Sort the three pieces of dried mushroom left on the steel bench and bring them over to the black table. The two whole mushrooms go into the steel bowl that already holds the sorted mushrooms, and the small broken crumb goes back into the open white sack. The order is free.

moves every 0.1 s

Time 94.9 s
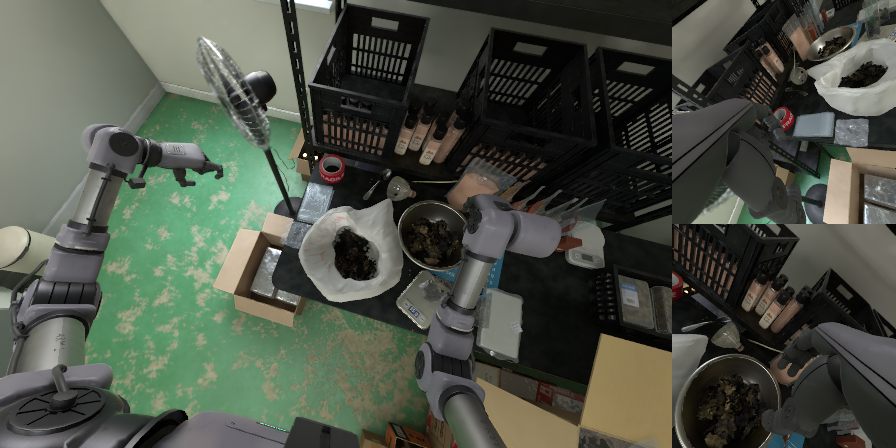C569 R591652309500600500525500597052t515513624i524580625m505580626r489540566l473538559e556644223 L409652341500600501409500459034t515488612i524420613m505457574r489459566l473463560e380614254

B495548525
B495552527
B495555528
B494558529
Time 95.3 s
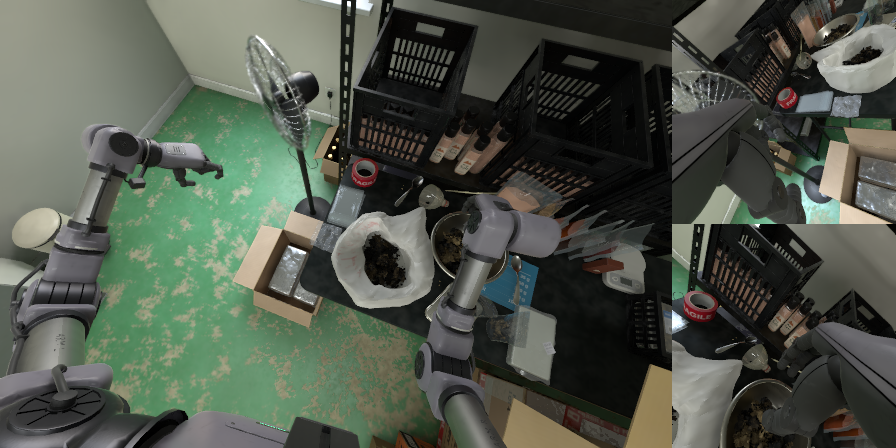C569 R590652309500600500525500597052t515513624i524580625m505580626r489540566l473538559e556644223 L409652341500600501409500459034t515488612i524420613m505457574r489459566l473463560e380614254

B494562531
B493566533
B493568534
B493569535
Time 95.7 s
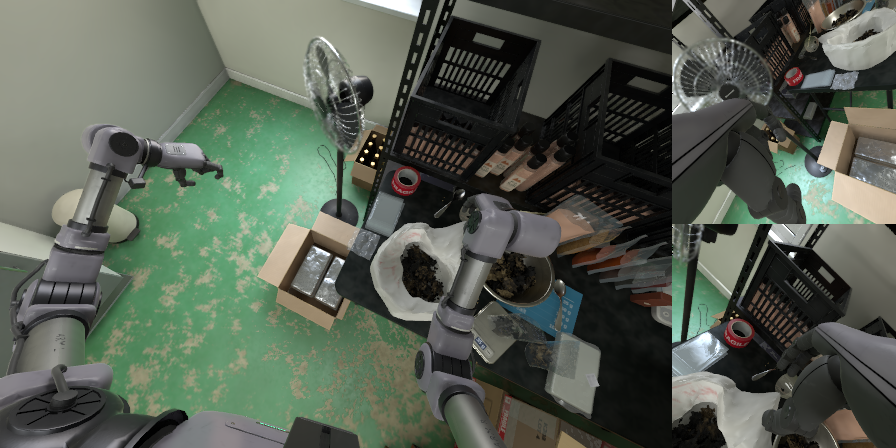C569 R590652309500600500525500597052t515513624i524580625m505580626r489540566l473538559e557644223 L409652342500600501409500459034t515488612i524420613m505457574r489459566l473463560e380614254

B493572537
B492573537
R500500500 B492575538
B492577539
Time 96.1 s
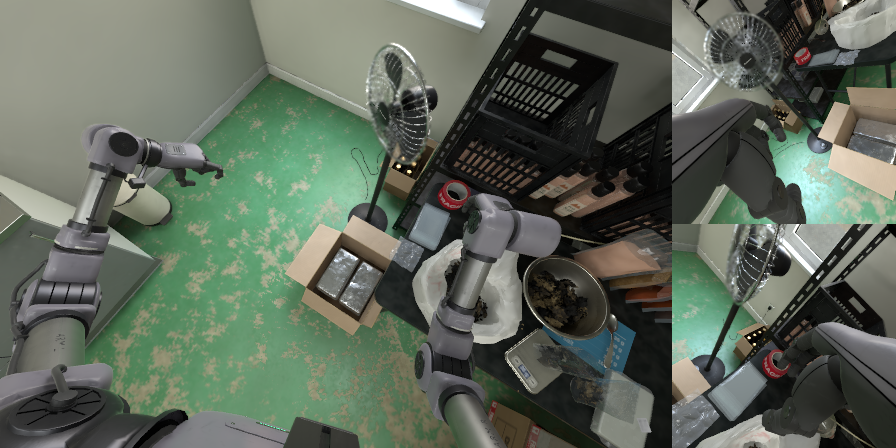C569 R591652309500600500525500597052t515513624i524580625m505580626r489540566l473538559e556644223 L409652341500600501409500459034t515488612i524420613m505457574r489459566l473463560e380614254

B492578539
B492579539
B491578539
B491578540
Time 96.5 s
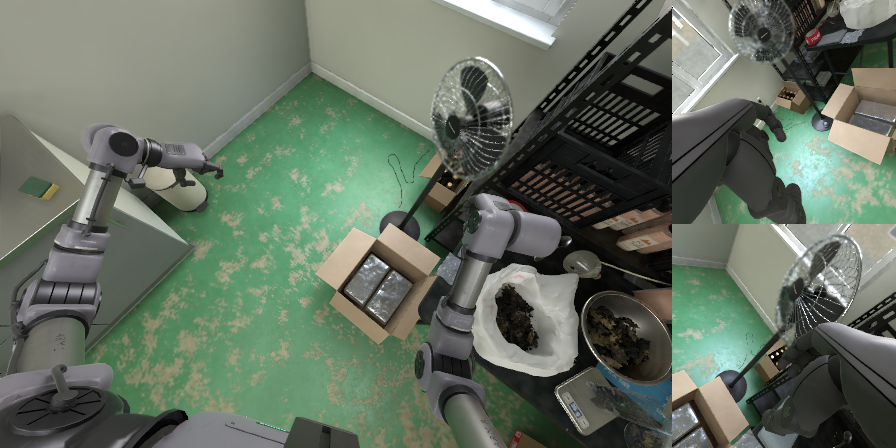C569 R590652309500600500525500597052t515513624i524580625m505580626r489540566l473538559e556644223 L409652342500600501409500459034t515488612i524420613m505457574r489459566l473463560e380614254

B491578540
B492578540
B492576538
B492577538
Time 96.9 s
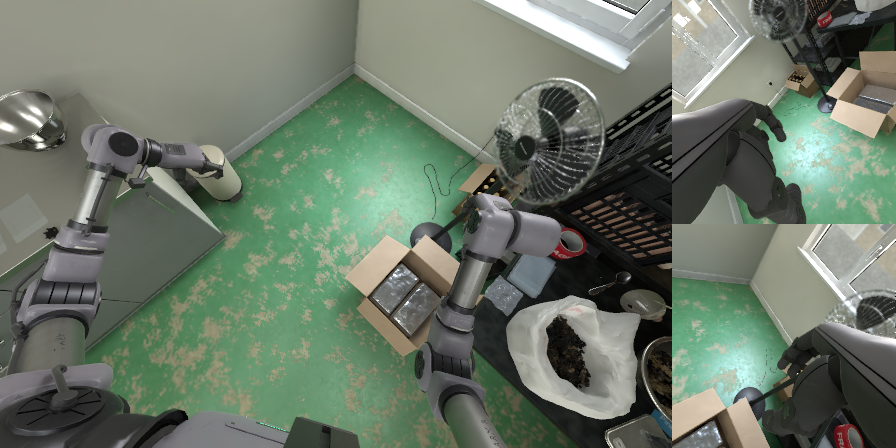C569 R591652309500600500525500597052t515513624i524580625m505580626r489540566l473538559e556644223 L410652341500600501409501459034t515488612i524420613m505457574r489459566l473463560e380614254

B492575537
B493574538
B493571536
B493568535
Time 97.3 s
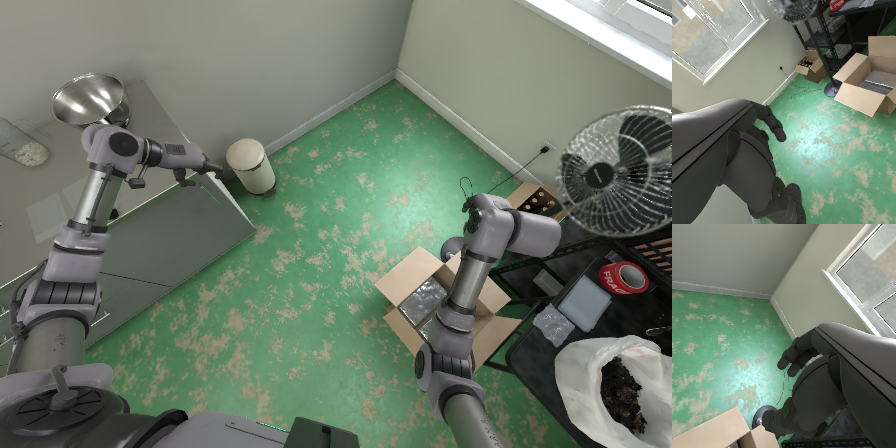C569 R590652309500600500525500597052t515513624i524580625m505580626r489540566l473538559e557644223 L409652342500600501409500459034t515488612i524420613m505457574r489459566l473463560e380614254

B493566533
B493563532
B494561530
B495558529
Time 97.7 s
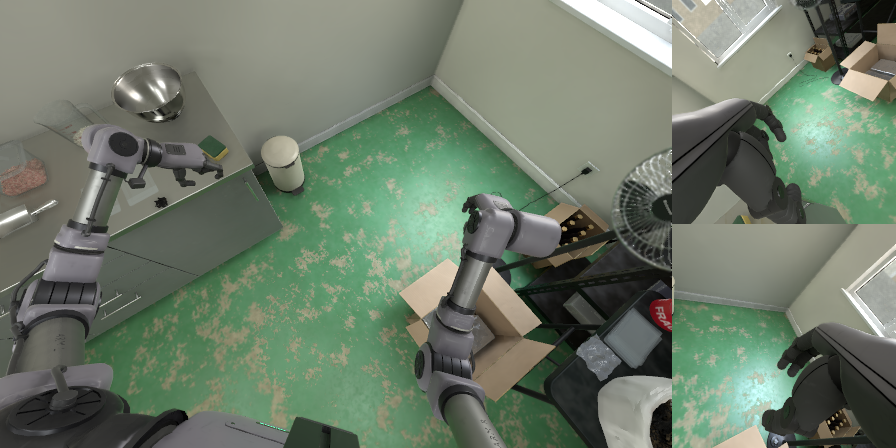C569 R590652309500600500525500597052t515513624i524580625m505580626r489540566l473538559e556644223 L409652342500600501409500459034t515488612i524420613m505457574r489459566l473463560e380614254

B495554527
B495550526
B495546524
B496542521
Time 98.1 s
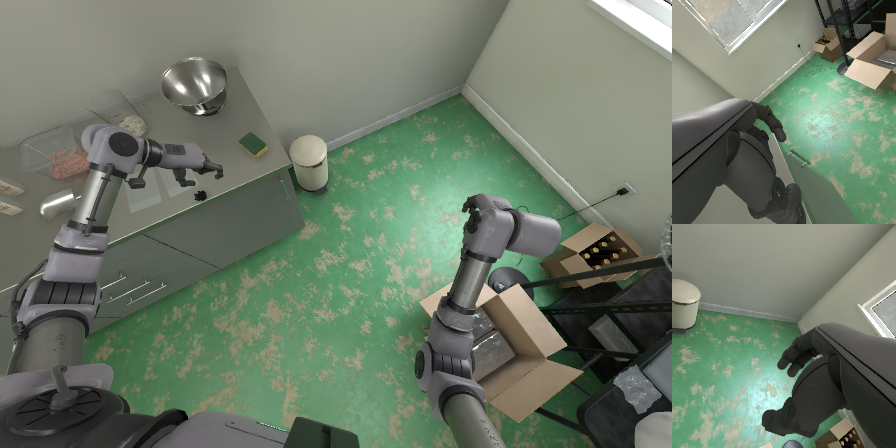C569 R590652309500600500525500597052t515513624i524580625m505580626r489540566l473538559e557644223 L409652341500600501409500459034t515488612i524420613m505457574r489459566l473463560e380614254

B497538519
B498534517
B498530515
B498526513
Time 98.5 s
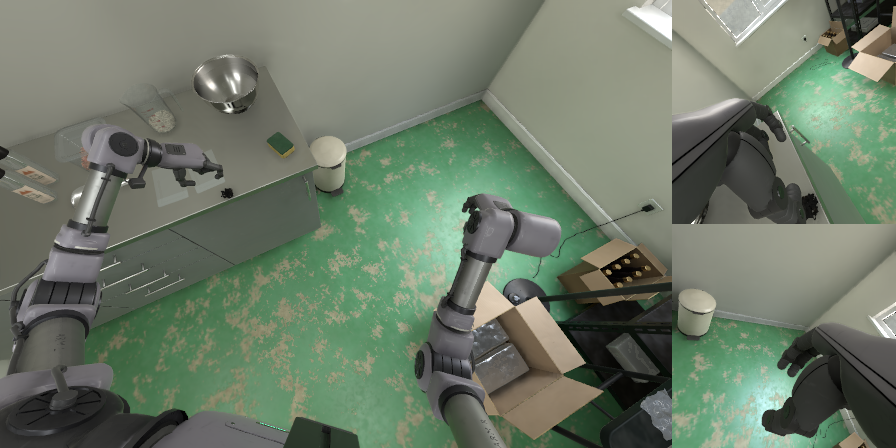C569 R590652309500600500525500597052t515513624i524580625m505580626r489540566l473538559e557644223 L409652342500600501409500459034t515488612i524420613m505457574r489459566l473463560e380614254

B498521510
B498516508
B499511506
B500506503
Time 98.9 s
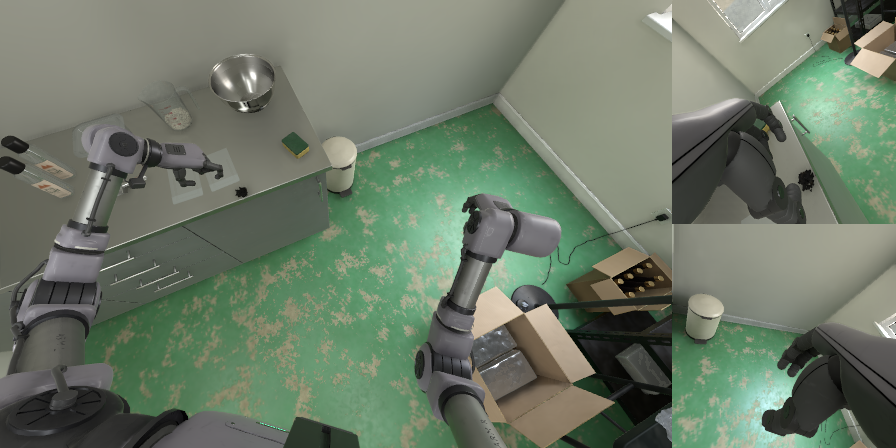C569 R590652309500600500525500597052t515513624i524580625m505580626r489540566l473538559e557644223 L409652341500600500409500459034t515488612i524420613m505457574r489459566l473463560e380614254

hold
hold
hold
hold
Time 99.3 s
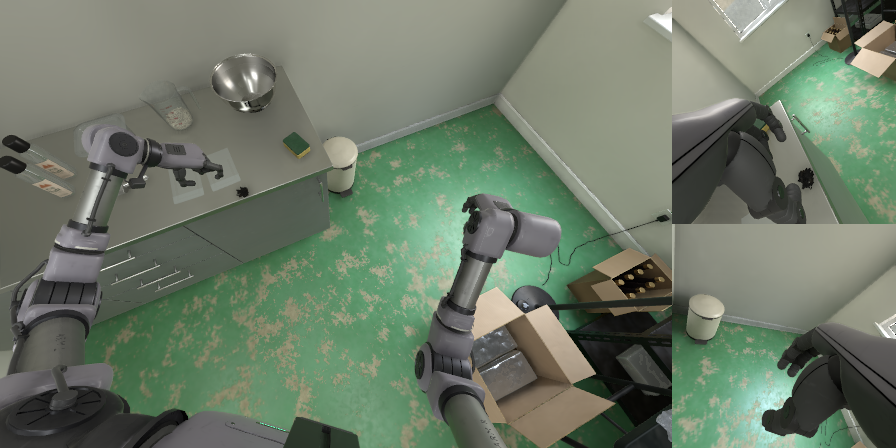C569 R591652309500600500525500597052t515513624i524580625m505580626r489540566l473538559e557644223 L409652341500600500409500459034t515488612i524420613m505457574r489459566l473463560e380614254

hold
L501506503
L501515507
L502527513
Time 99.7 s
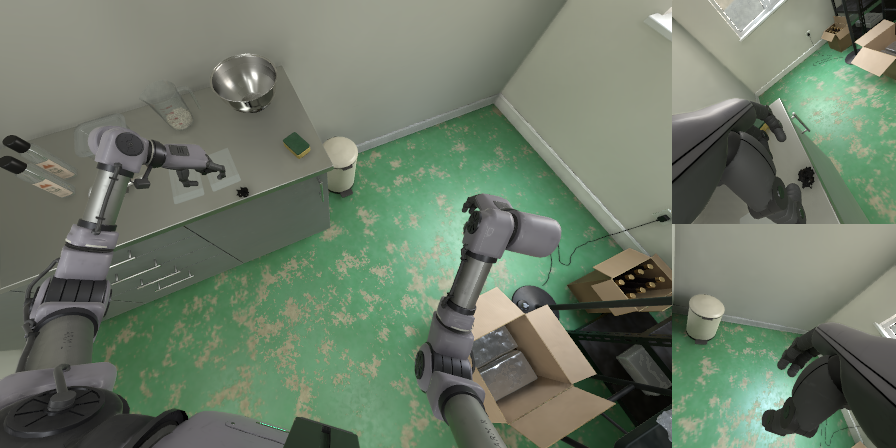C569 R591652309500600500525500597052t515513624i524580625m505580626r489540566l473538559e557644223 L410656344500600501409500459034t515488612i524420613m505457574r489459566l473463560e382616255

L503538519
L504545522
L505547524500501500500
L504547523
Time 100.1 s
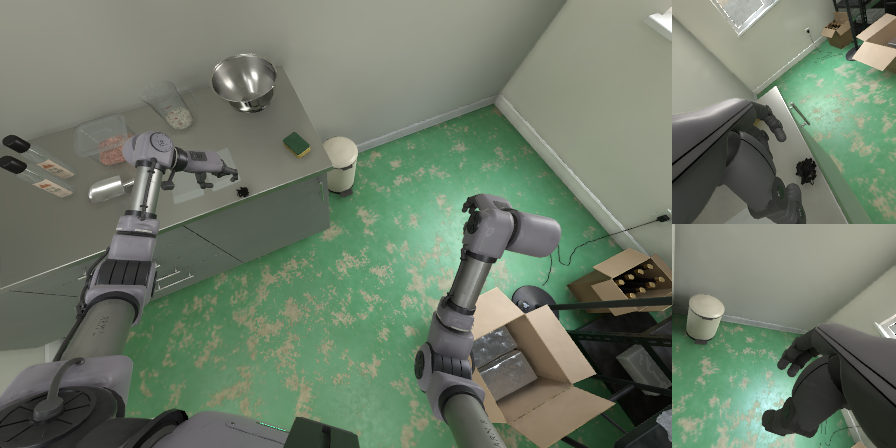C569 R591652309500600500525500597052t515513624i524580625m505580626r489540566l473538559e556644223 L411675353501600500408501460034t515488612i524420613m505457574r489459566l473463560e398623265

L504543522
L503533516
L502520510
L500511505
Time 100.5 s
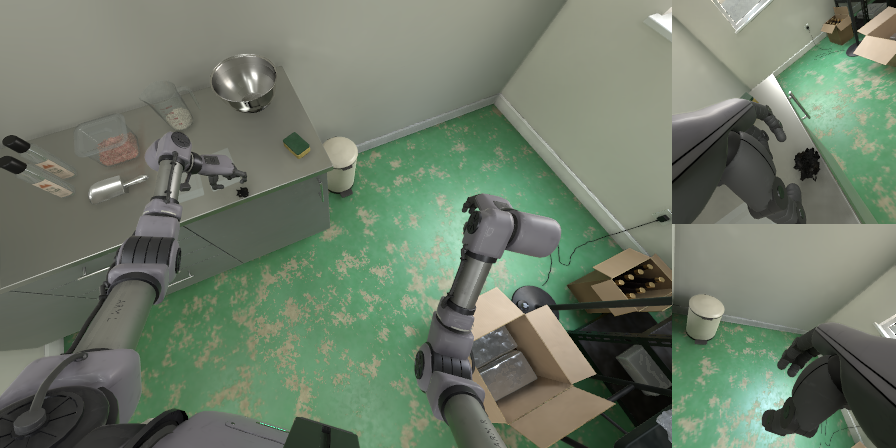C569 R591652309500600500525500597052t515513624i524580625m505580626r489540566l473538559e556644223 L412687358501600500408501460034t515488612i524420613m505457574r489459566l473463560e409621276

hold
L500500501500501501500
hold
hold
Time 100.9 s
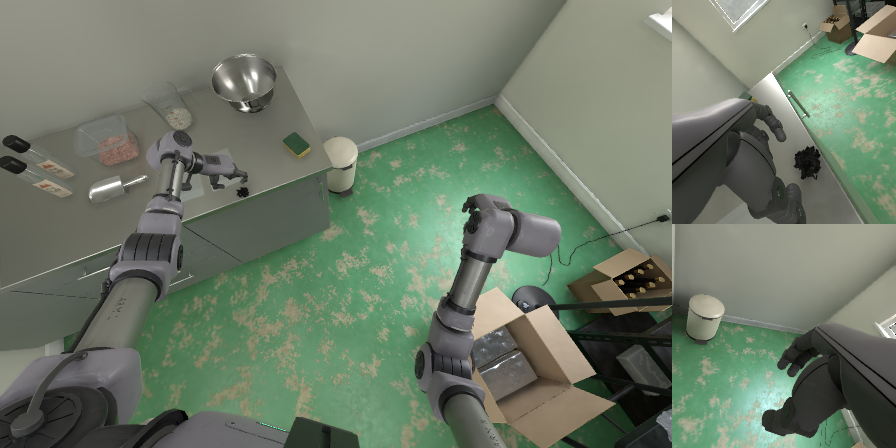C569 R591652309500600500525500597052t515513624i524580625m505580626r489540566l473538559e556644223 L412687359500600500408500461034t515488612i524420613m505457574r489459566l473463560e411620277

L500500499
L500500498 B501501500
L501500496 B503502500
L502500494 B505503500
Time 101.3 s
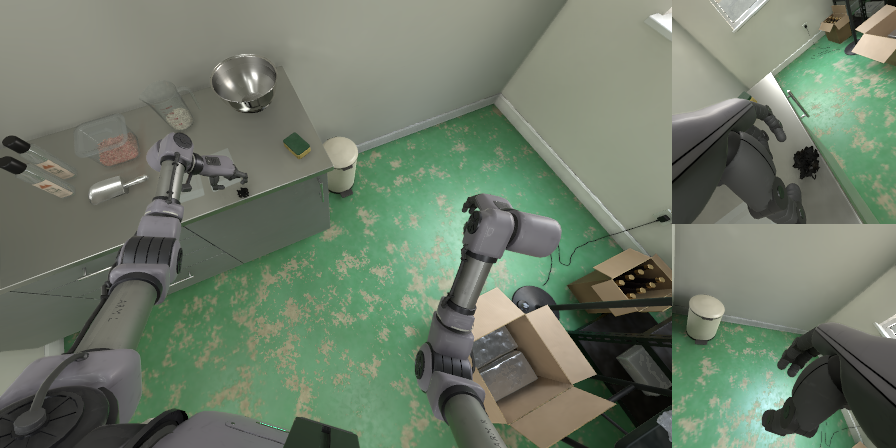C569 R591652309500600500525500597052t515513624i524580625m505580626r489540566l473538559e557644223 L413687358500600500408500461034t515488612i524420613m505457574r489459566l473463560e410621276

L503500492 B507505500
L504500490 B509506500
L504500489 B510508500
L505500487 B511508500
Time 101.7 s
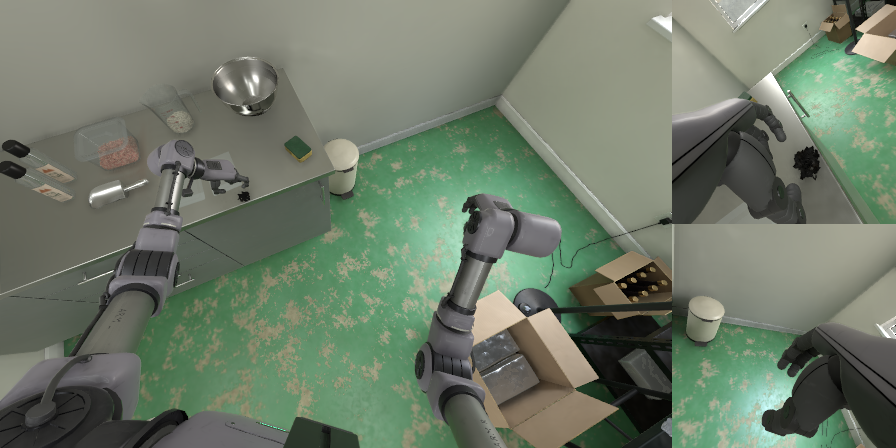C569 R591652309500600500525500597052t515513624i524580625m505580626r489540566l473538559e557644222 L415687353500600500408500461034t515488612i524420613m505457574r489459566l473463560e408625269

L506500485 B512509500
L506500485 B513509500
L506500486 B513509500
L505500486 B513509500
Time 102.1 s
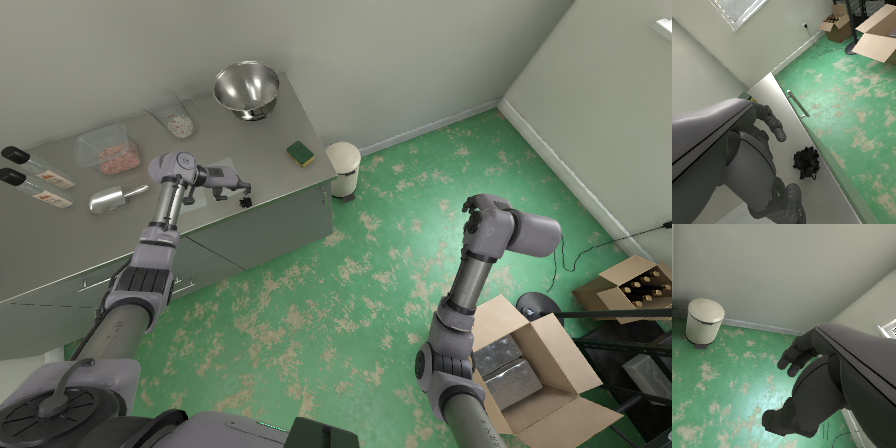C569 R591652309500600500525500597052t515513624i524580625m505580626r489540566l473538559e557644222 L417687347500600500408500461034t515488612i524420613m505457574r489459566l473463560e404629261

L505500486 B512509500
L505501487 B511508500
L504500489 B510507500
L504500491 B508506500
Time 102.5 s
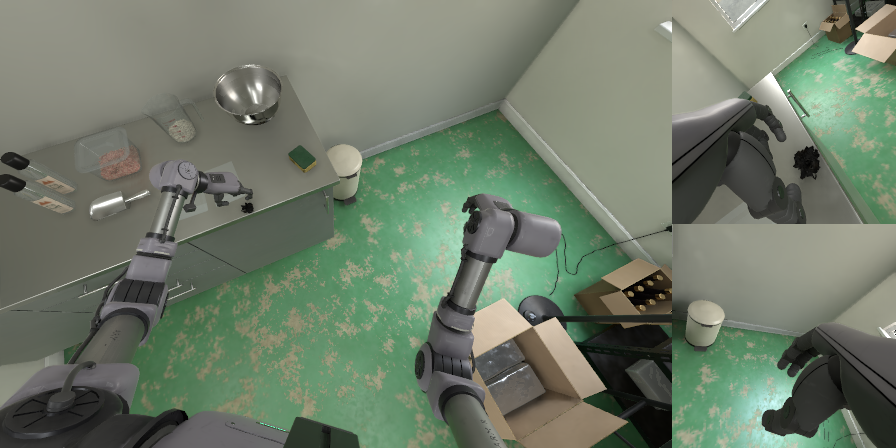C569 R591652309500600500525500597052t515513624i524580625m505580626r489540566l473538559e557644223 L419687342500600500408500461034t515488612i524420613m505457574r489459566l473463560e401631255

L503500493 B506505500
L502500495 B505503500
L501500497
hold
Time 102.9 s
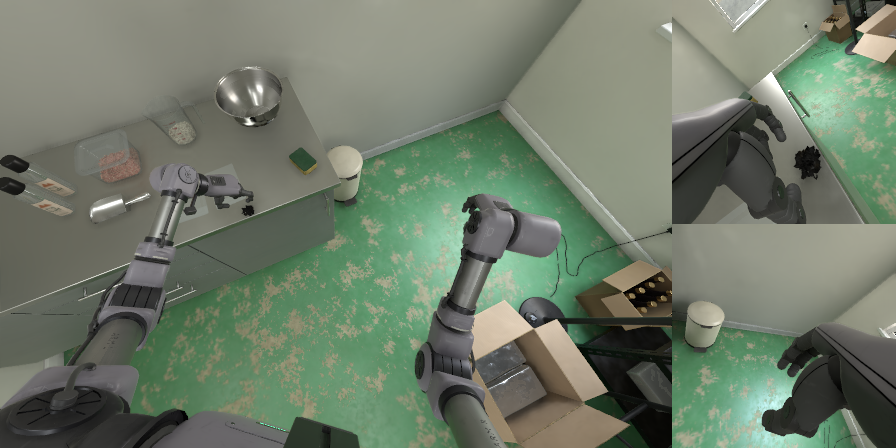C569 R591652309500600500525500597052t515513624i524580625m505580626r489540566l473538559e556645223 L420687340500600500408500461034t515488612i524420613m505457574r489459566l473463560e399632253

hold
hold
hold
L502504501499501500500
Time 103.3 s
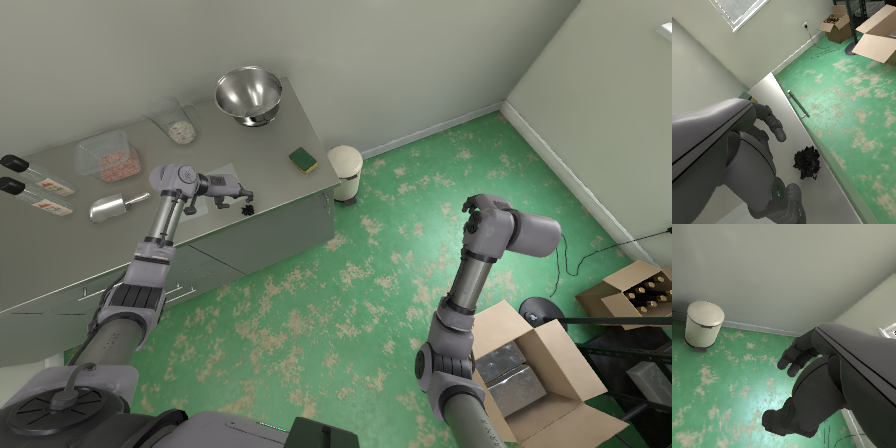C569 R591652309500600500525500597052t515513624i524580625m505580626r489540566l473538559e557644223 L419687340500600500408500461034t515488612i524420613m505457574r489459566l473463560e399632253

L504510501498503500500
L508518502497506500500
L510523502497508500500
L509522501498506500500
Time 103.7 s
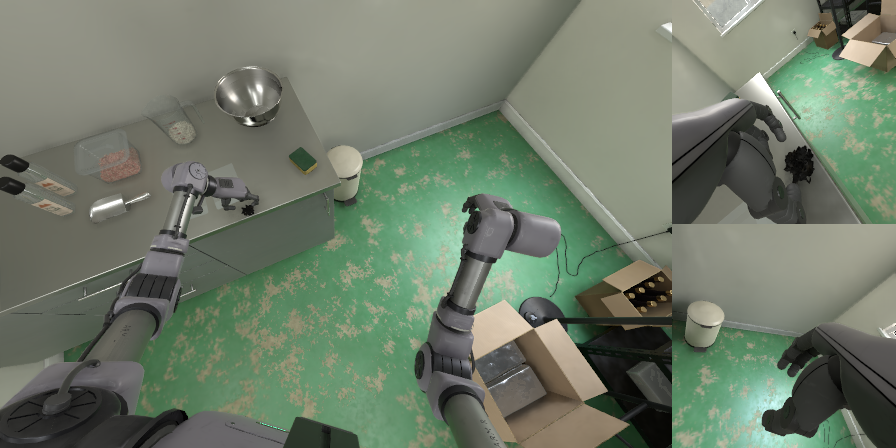C569 R591652309500600500525500597052t515513624i524580625m505580626r489540566l473538559e556644223 L423695341500600496405499469034t515488612i524420613m505457574r489459566l473463560e406633259

L506519500498503500500
L501515499499501500500
L500511500
L500506500
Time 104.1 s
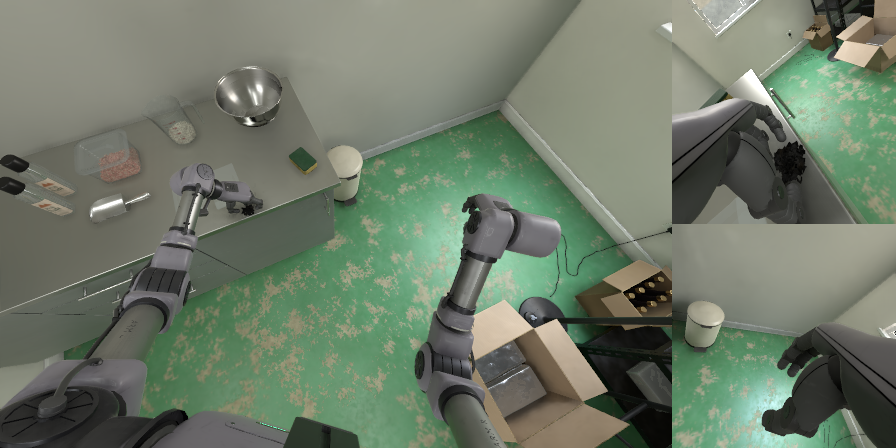C569 R590652309500600500525500597052t515513624i524580625m505580626r489540566l473538559e556644223 L423701341500600495405499470034t515488612i524420613m505457574r489459566l473463560e411633262

hold
hold
hold
L500502500t500496497i500504497
L500503501t500495497i500505497
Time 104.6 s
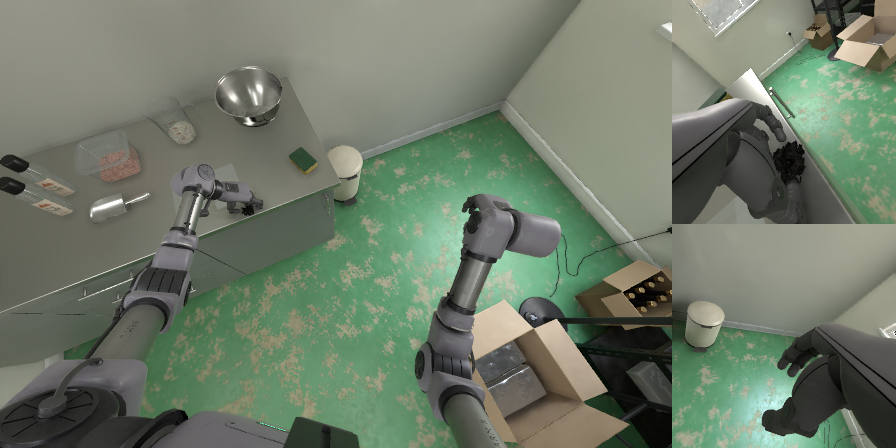C569 R591652309500600500525500597052t515513624i524580625m505580626r489540566l473538559e557644223 L424701341500600495405499470033t515487611i524421612m505457574r489459566l473463560e411633262

L500504501t500495497i500505497
L500503500t500497499i500503499
Lt500495500i500505500
Lt500495500
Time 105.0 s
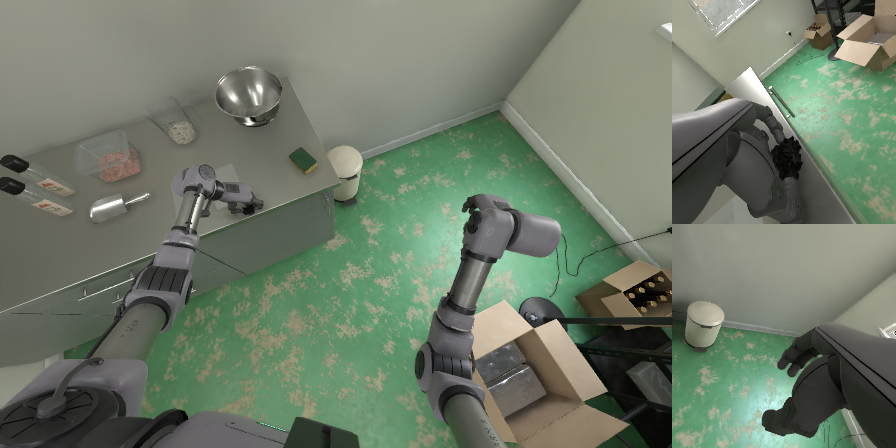C569 R591652309500600500525500597052t515513624i524580625m505580626r489540566l473538559e557644223 L424702341500600495405499470025t515481609i523427609m505457574r489459566l473463560e412633263

Lt500498500i500501500
Lt500496499i500503499m500500497r500500497l500500498
Lt500496499
L500501500m500500497r500500497l500500497
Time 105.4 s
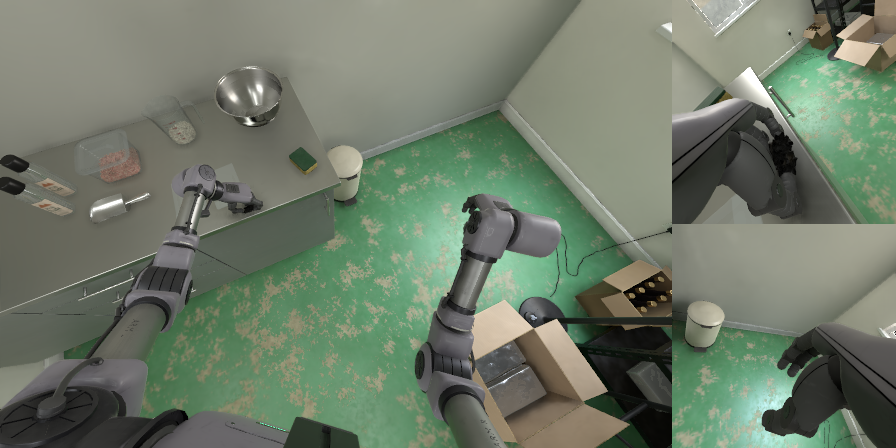C569 R591652309500600500525500597052t515513624i524580625m505580626r489540566l473538559e557644223 L424702341500600495405499470018t516476608i523430609m505457572r489459564l473463558e411633263

Lt500497500i500502500m500500497r500500497
Lm500500497l500500498
Lt500497499i500503499m500500497r500500497l500500498
Lt500497499i500503499m500500497r500500497l500500498
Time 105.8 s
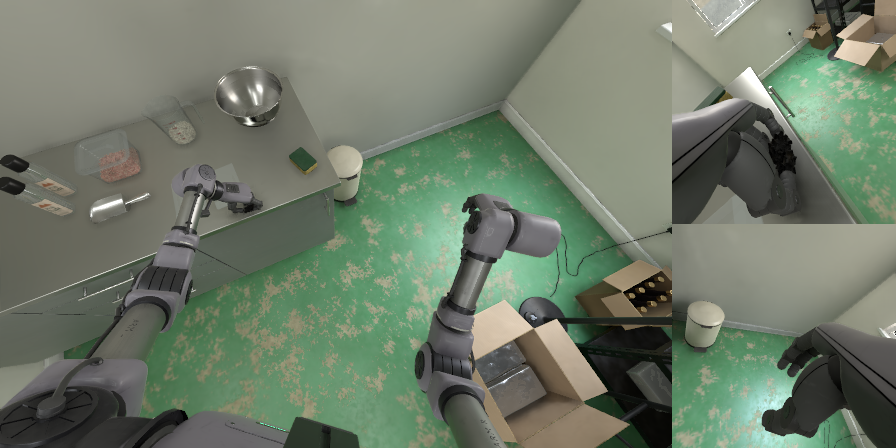C569 R590652309500600500525500597052t515513624i524580625m505580626r489540566l473538559e557644223 L424702341500600495405499470016t516475608i523432609m505456568r489459560l473463555e412633263

Lt500497499m500500497l500499498
L500499500r500499498
L500496500t500497500i500503500m500499498l500499499
L499493502t500496499r500499499l500499499
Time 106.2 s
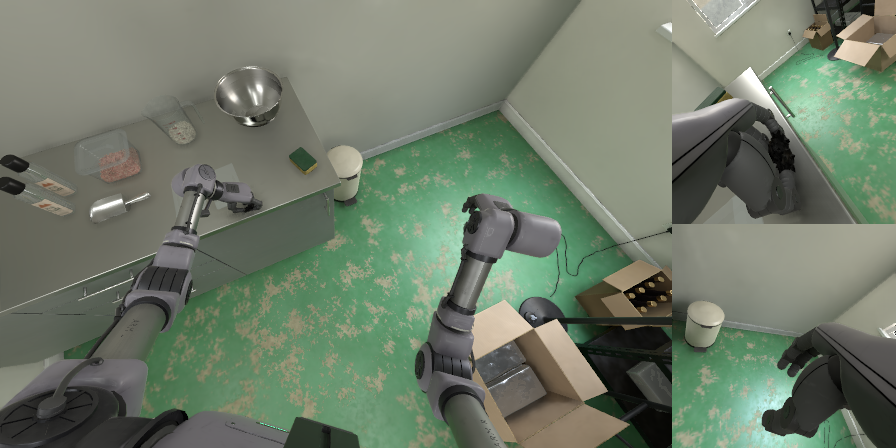C569 R591652309500600500525500597052t515513624i524580625m505580626r489540566l473538559e556644223 L424702341500600495405499470015t515474608i523433609m505456565r488459558l473462553e411633263

L497490506l500499499
L496488510i500503499
L495487511t500497499i500501499r500500501
L495488511m500501501l500500501
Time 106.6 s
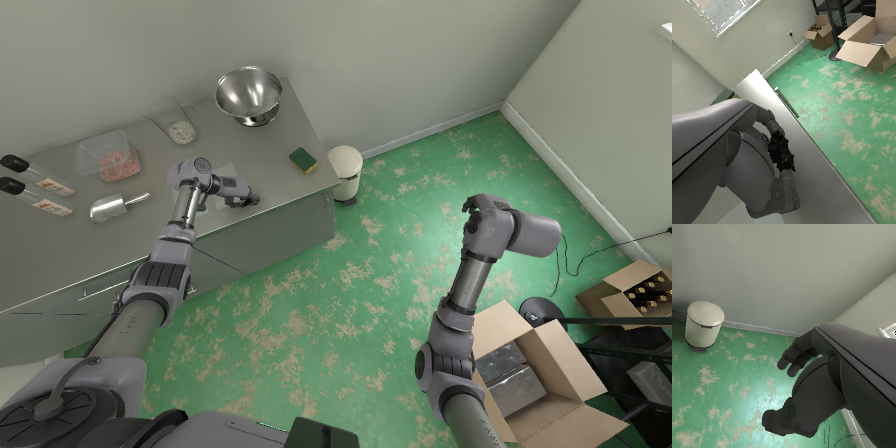C569 R591652309500600500525500597052t515513624i524580625m505580626r489540566l473538559e556644223 L422697344500600495405499470014t515474608i523435609m505455565r488458557l472461552e411631265

L495490510i500501500m500501502r500500502
L497494506
hold
Li500502499
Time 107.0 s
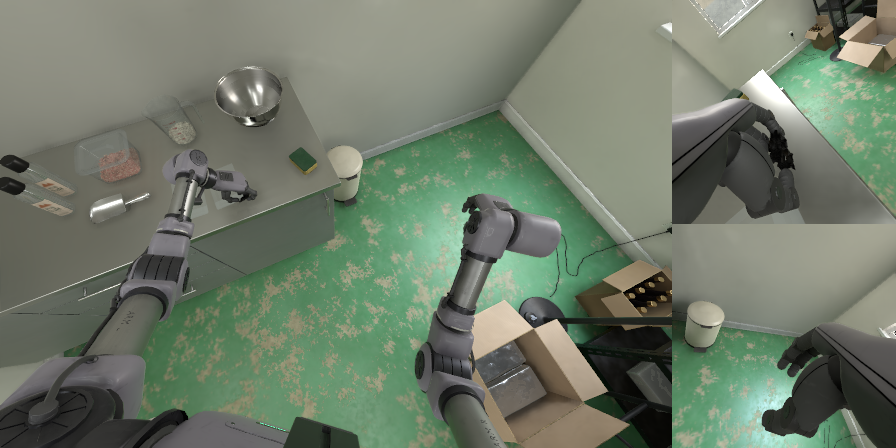C569 R591652309500600500525500597052t515513624i524580625m505580626r489540566l473538559e557644223 L421694347500600495405499470013t515473608i523434609m505456566r488458559l472461553e411629268

Lt501497500i500503499
L500499500
L500493500500498500500i500502500m500500501
L501484500500495500500l500501501
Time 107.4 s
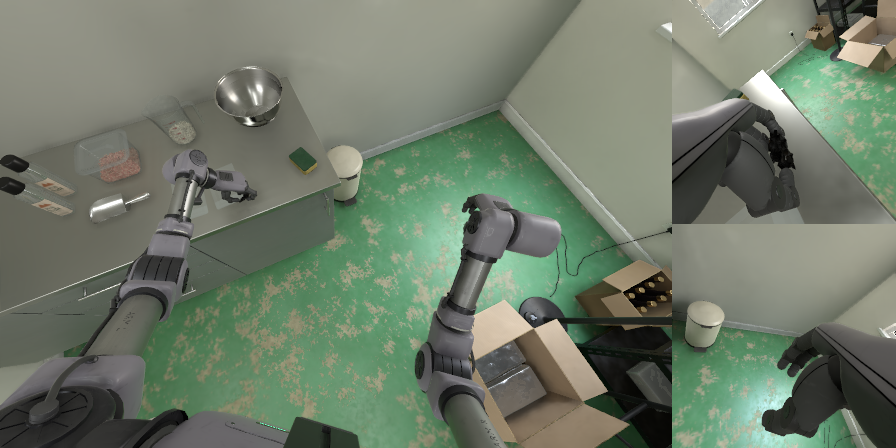C569 R591652309500600500525500597052t515513624i524580625m505580626r489540566l473538559e556644223 L421693347500600495405499469012t516472608i523434609m505456566r488458559l472461553e410629267

L504470502501490500500t500498499i500502499r500501501
L511459504501485500500m500500501
L523458509501483500500l500500501
L535463513501482500500m500500502r500500501
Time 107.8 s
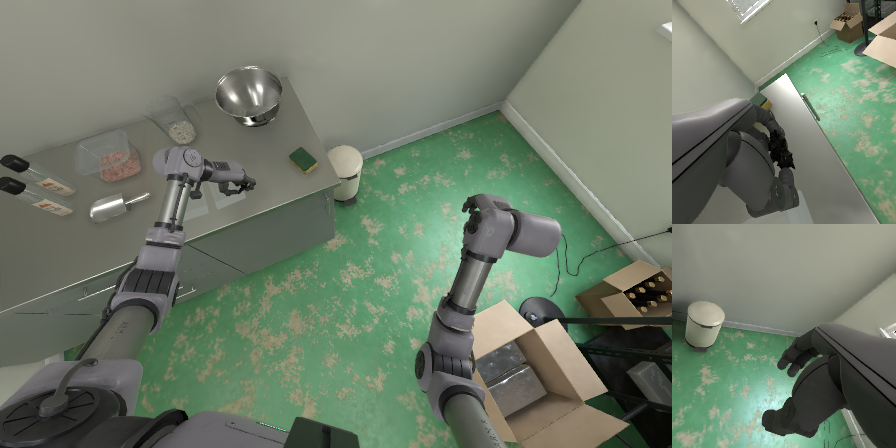C569 R590652309500600500525500597052t515513624i524580625m505580626r489540566l473538559e557644223 L425679349500600496412498452011t515471608i523434610m505456567r488459560l473462555e406631261

L543466517501482500500
L543468517501482501500r500500501l500500501
L543469518502482501500
L544469517502482500500m500500501r500500501
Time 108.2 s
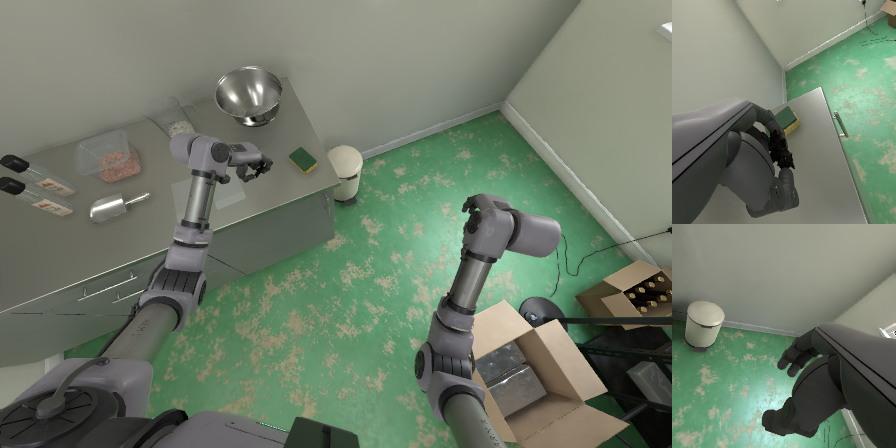C569 R590652309500600500525500597052t515513624i524580625m505580626r489540566l473538559e556644223 L443665356500600498428499431011t515472608i523434610m505456569r489459561l473461556e420635263

L543470516501483500500
L540472515501484501500
L529480512501488501500
L519487507500492501500
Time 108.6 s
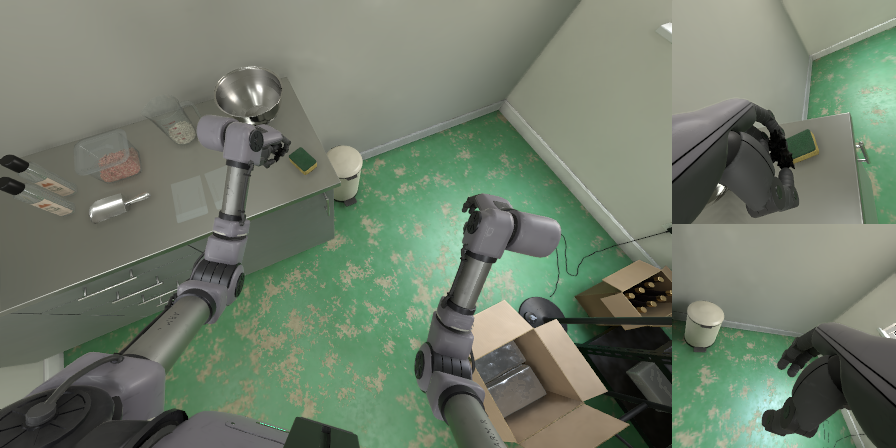C569 R591652309500600500525500597052t515513624i524580625m505580626r489540566l473538559e556644223 L459654362500600500445500417011t515472608i523434610m505456569r489459562l473461556e439635268

L508494503500496500500
L503498501
L500500500
hold
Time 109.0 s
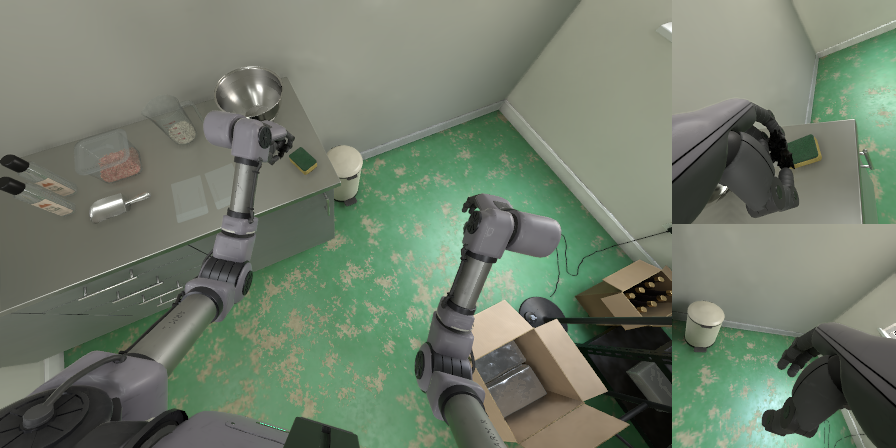C569 R590652309500600500525500597052t515513624i524580625m505580626r489540566l473538559e556644223 L461652362500600500448500415011t515472608i523434610m505456569r489459562l473461556e443635269

hold
B499496495
B498489486
B497480474
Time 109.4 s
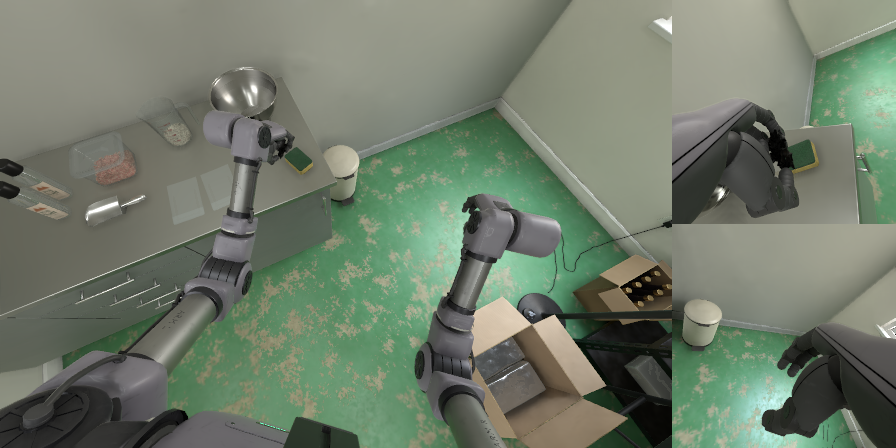C569 R590652309500600500525500597052t515513624i524580625m505580626r489540566l473538559e555644224 L461652363500600500448500415011t515472608i523434610m505456569r489459562l473461556e441635269

B496471464
B494464454
B492458446
B490451437
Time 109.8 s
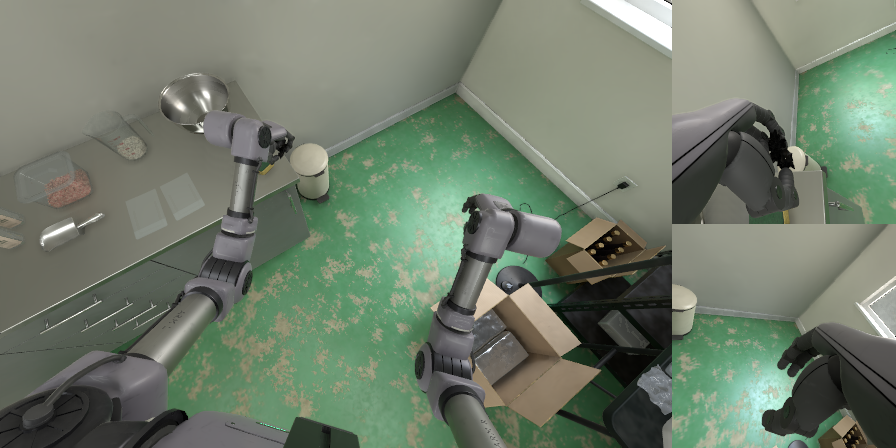C569 R590652309500600500525500597052t515513624i524580625m505580626r489540566l473538559e554645225 L461652363500600500448500415011t515472608i523434610m505456569r489459562l473461556e439635269

B489446431
B488442426
B487439421
B487437419
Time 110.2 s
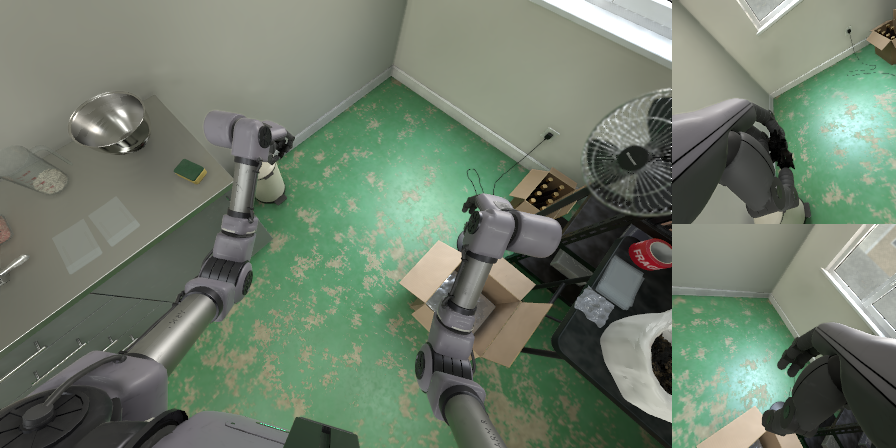C569 R590652309500600500525500597052t515513624i524580625m505580626r489540566l473538559e553645226 L461652363500600500448500415011t515472608i523434610m505456569r489459562l473461556e437635268

B486435415
B486435417
B486437419
B487438420
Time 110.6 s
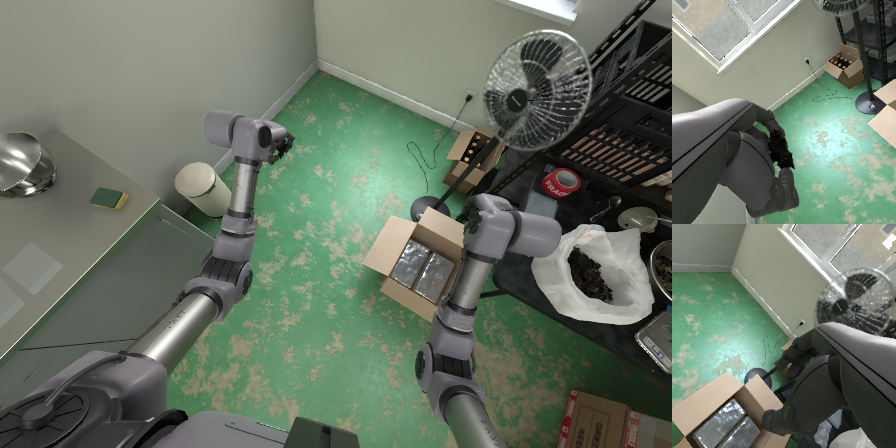C569 R590652309500600500525500597052t515513624i524580625m505580626r489540566l473538559e553645226 L461652363500600500448500415011t515472608i523434610m505456569r489459562l473461556e437634269

B488442424
B489447432
B490452438
B492458446
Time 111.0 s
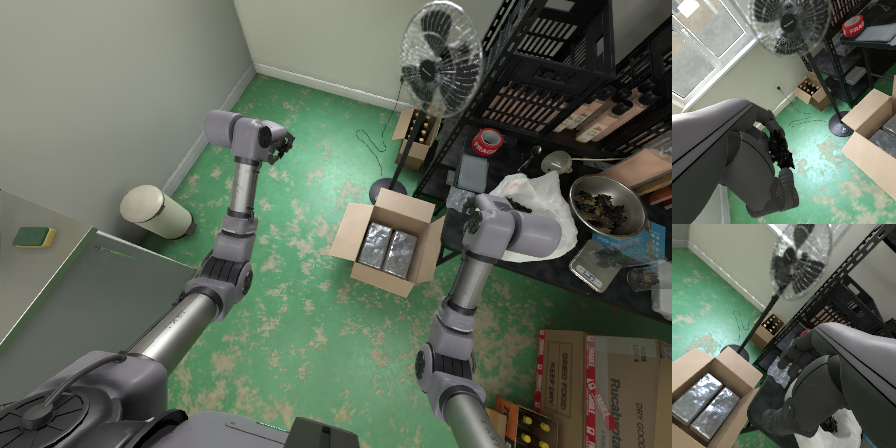C569 R591652309500600500525500597052t515513624i524580625m505580626r489540566l473538559e554644225 L461652362500600500448500415011t515472608i523434610m505456569r489459562l473461556e439634269

B494465454
B495472464
B497480474
B498488485
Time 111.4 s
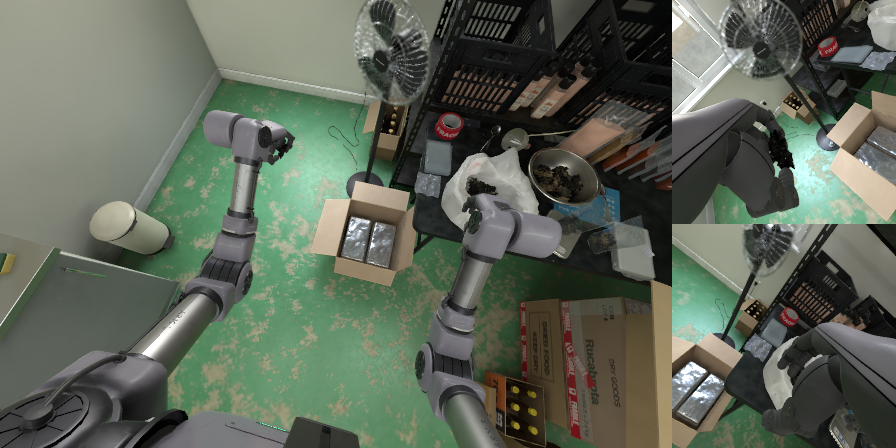C569 R591652309500600500525500597052t515513624i524580625m505580626r489540566l473538559e556644224 L461652362500600500448500415011t515472608i523434610m505456569r489459562l473461556e442634269

B501495494
B505498495
B512496489
B519492481
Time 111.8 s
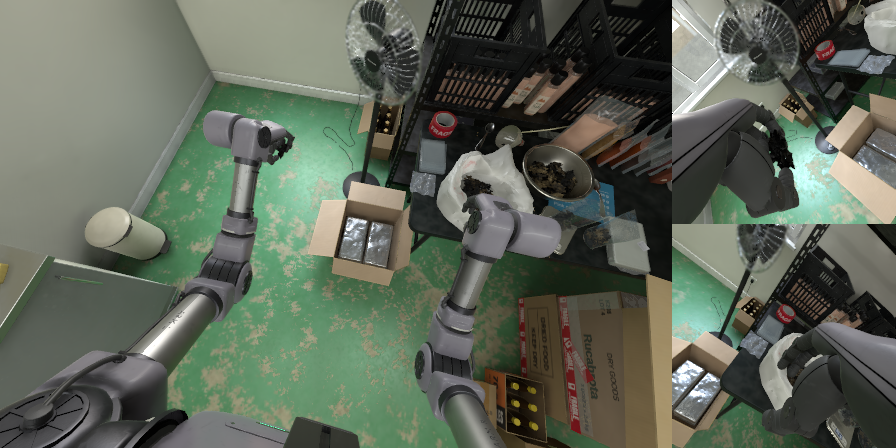C569 R590652309500600500525500597052t515513624i524580625m505580626r489540566l473538559e556644223 L461652362500600500448500415011t515472608i523434610m505456569r489459562l473461556e442635268

L503500501500500500500 B527488474
B534485467
B539482461
B544480455
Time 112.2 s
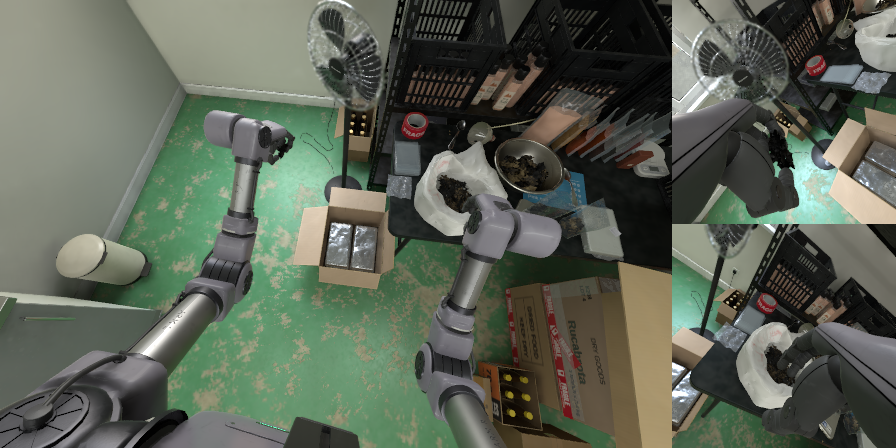C569 R590652309500600500525500597052t515513624i524580625m505580626r489540566l473538559e555644222 L461652363500600500448500415011t515472608i523434610m505456569r489459562l473461556e440635266

B550477449
B555475445
L501499501 B559473441
B562471438
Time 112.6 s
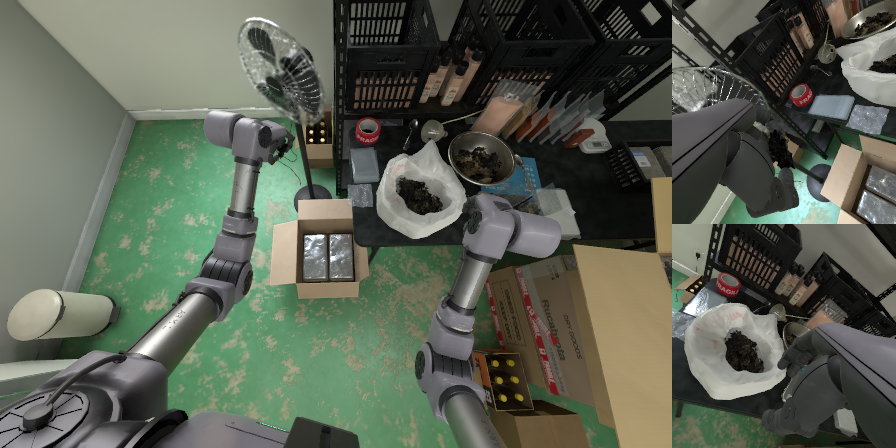C569 R590652309500600500525500597052t515513624i524580625m505580626r489540566l473538559e554644222 L461652363500600500448500415011t515472608i523434610m505456569r489459562l473461556e439634265

B564470435
B566469434
B567468433
B566468433
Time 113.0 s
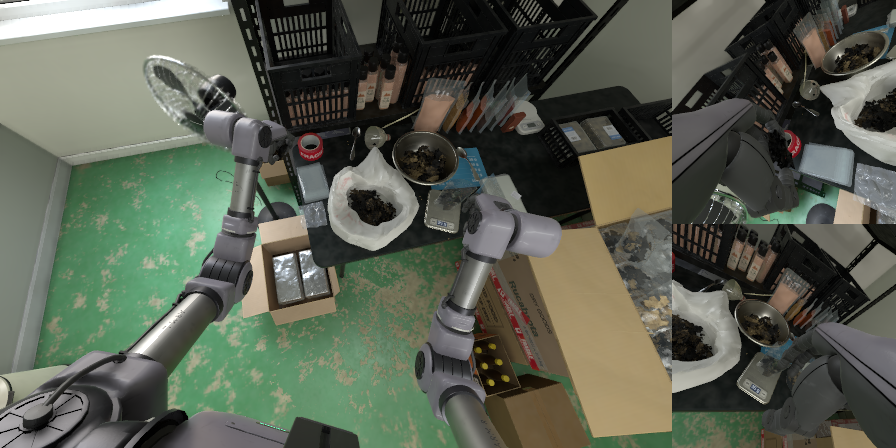C569 R591652309500600500525500597052t515513624i524580625m505580626r489540566l473538559e554645221 L461652363500600500448500415011t515472608i523434610m505456569r489459562l473461556e439635265

B566468433
B566469432
B564470435
B562471437
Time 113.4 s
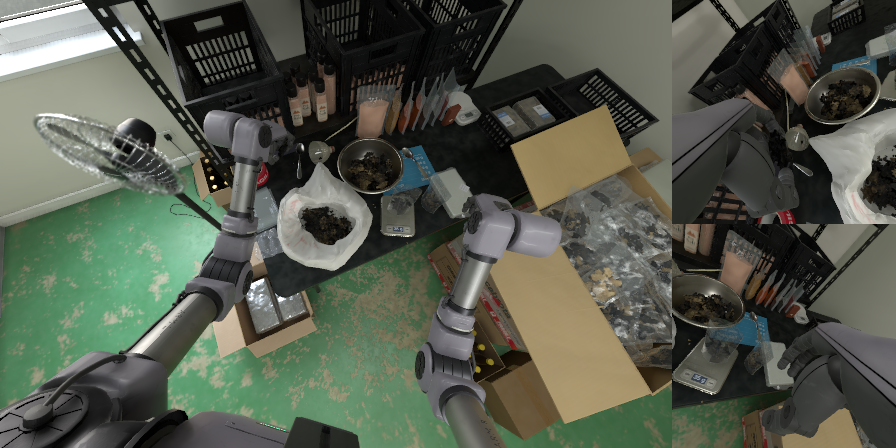C569 R590652309500600500525500597052t515513624i524580625m505580626r489540566l473538559e554645221 L461652363500600500448500415011t515472608i523434610m505456569r489459562l473461556e439634265

B558473442
B553476447
B549478451
B543481457
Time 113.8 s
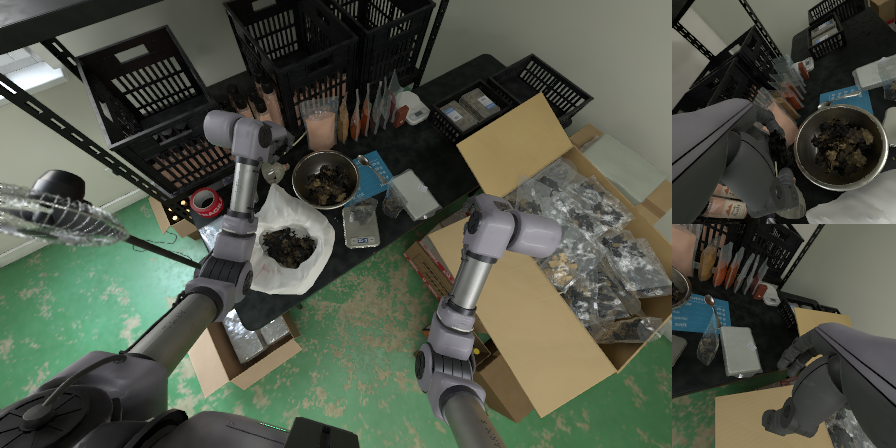C569 R591652309500600500525500597052t515513624i524580625m505580626r489540566l473538559e555645222 L461652363500600500448500415011t515472608i523434610m505456569r489459562l473461556e440635266

B537483463
B531486469
B524490476
B517493483
